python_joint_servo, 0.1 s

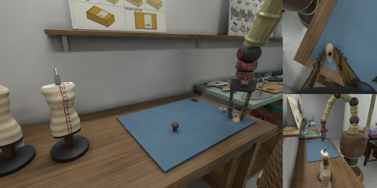R joints 34 9 46 103 -5 24 33, 386 -253 33, -4 -2 -100, 89 45 -4, 33. Torso joints 179. Camera 148 473 355, 76 -55 -34, -58 -81 1
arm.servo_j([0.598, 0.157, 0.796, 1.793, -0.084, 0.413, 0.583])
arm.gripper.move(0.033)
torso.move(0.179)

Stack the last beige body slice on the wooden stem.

arm.servo_j([0.564, 0.104, 0.772, 1.827, -0.078, 0.455, 0.553])
arm.gripper.move(0.030)
